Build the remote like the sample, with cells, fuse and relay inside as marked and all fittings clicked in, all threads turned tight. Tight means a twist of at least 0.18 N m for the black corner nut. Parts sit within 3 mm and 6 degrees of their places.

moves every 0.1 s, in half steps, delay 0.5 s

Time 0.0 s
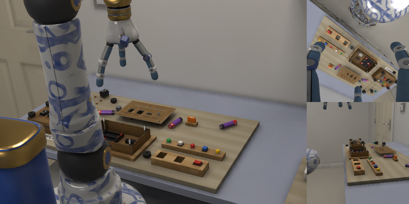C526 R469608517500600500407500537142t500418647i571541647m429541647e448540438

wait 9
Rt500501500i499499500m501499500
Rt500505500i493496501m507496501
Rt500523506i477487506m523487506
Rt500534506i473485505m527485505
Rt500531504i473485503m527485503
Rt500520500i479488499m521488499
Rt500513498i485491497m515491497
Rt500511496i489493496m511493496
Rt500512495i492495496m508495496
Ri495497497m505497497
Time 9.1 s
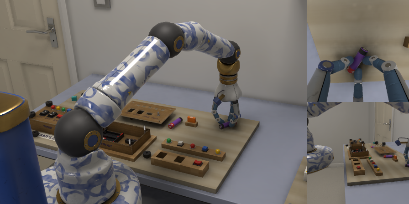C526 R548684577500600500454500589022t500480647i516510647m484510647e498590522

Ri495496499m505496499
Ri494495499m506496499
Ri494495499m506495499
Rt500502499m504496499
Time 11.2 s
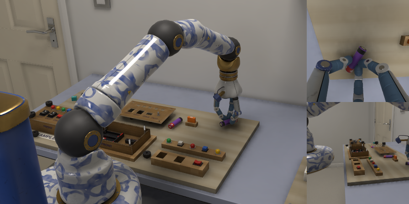C526 R548681578500600500454500589009t500478647i506505646m494505646e498588521

R395490493502530499500
R391496493502530499500
R391498493503532501500
R393500492503532501500
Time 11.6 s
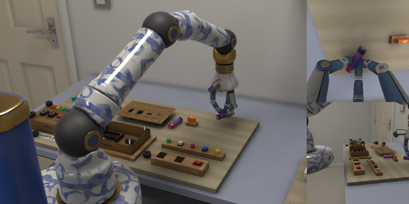C526 R543673577500600501459499591009t500478647i506505646m494505646e493580519

R393500492501532502500
R391498493501532502500
R391498493503530501500
R393500492503530501500
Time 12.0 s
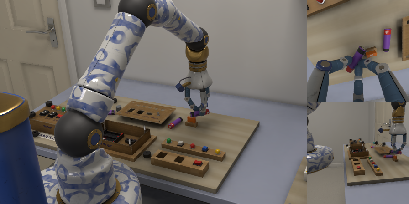C526 R520670576502600502480499598009t500478647i506505646m494505646e479566516

R393500492501532502500
R392498495501532502500
R393498494503532501500
R393500492503530501500
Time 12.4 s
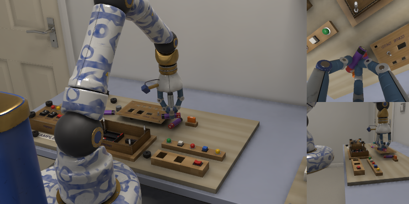C526 R497670574502600503504497600009t500478647i506505646m494505646e466558514

R397504492503528501500
R426522496501522502500
R458534497501514502500
R483526498
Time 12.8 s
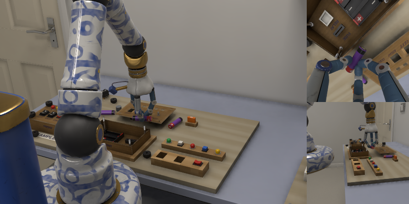C526 R473670572503600505528495596009t500478647i506505646m494505646e453553511

R495508498
hold
hold
R500508500
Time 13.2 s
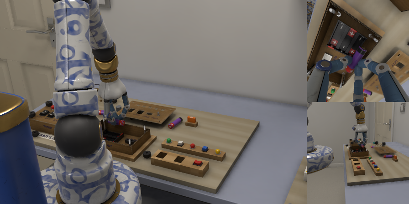C526 R452672571505600506547493588009t500478647i506505646m494505646e443552510

R498516501
R498518501
R500516500
R500514500
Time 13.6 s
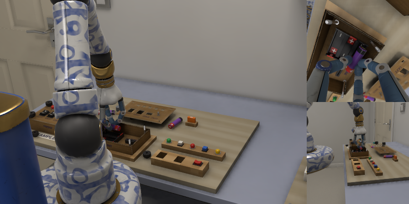C526 R450675570504600506549493587009t500478647i506505646m494505646e442553512

R499512498
R499508498
hold
hold
